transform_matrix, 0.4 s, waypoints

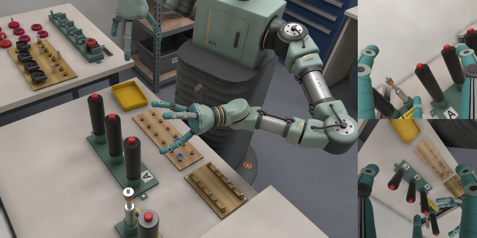R 428 -146 378, 0 0 -100, 0 100 0, 142, tips 0 -82 147, 71 41 147, -71 41 147. L 550 66 254, 79 -62 3, -62 -79 3, 142, tips 0 82 147, 71 -41 147, -71 -41 147. Base. Camera 1047 434 871, -61 -39 -69, -59 81 7
right matrix: -1.000 0.000 -0.002 0.428 0.000 1.000 0.000 -0.146 0.002 0.000 -1.000 0.378; gripper: 0.142; thumb: 0.000 -0.082 0.147; index: 0.071 0.041 0.147; middle: -0.071 0.041 0.147
left matrix: -0.004 -0.618 0.786 0.550 0.036 -0.786 -0.618 0.066 0.999 0.026 0.025 0.254; gripper: 0.142; thumb: 0.000 0.082 0.147; index: 0.071 -0.041 0.147; middle: -0.071 -0.041 0.147
base: 0.000 0.000 0.000

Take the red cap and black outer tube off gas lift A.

left matrix: 0.003 -0.559 0.829 0.549 0.002 -0.829 -0.559 0.081 1.000 0.004 -0.001 0.244
